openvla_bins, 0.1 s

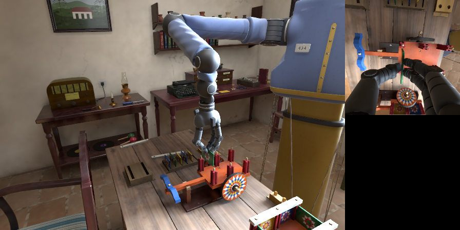R 148 142 858, 7 93 35, 91 -21 36, 0, tips 0 -12 176, 15 11 178, -15 11 178. Base. Camera 676, -4 -94 -34

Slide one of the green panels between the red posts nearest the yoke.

127 129 130 129 128 127 0 128 128 128 128 128 128 128 128 128 128 128 128
